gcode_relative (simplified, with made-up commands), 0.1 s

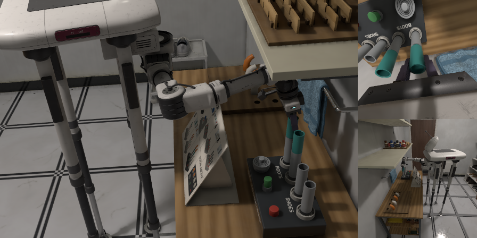R 634 -375 244, 22 -5 -97, 21 98 -1, 34. Base. Camera 47 -1393 1091, 15 80 -58, 97 -23 -7

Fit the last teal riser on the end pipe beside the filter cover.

G91 G1 X0.0 Y0.0 Z-0.8 A0.0 B0.0 C0.0 S24.1
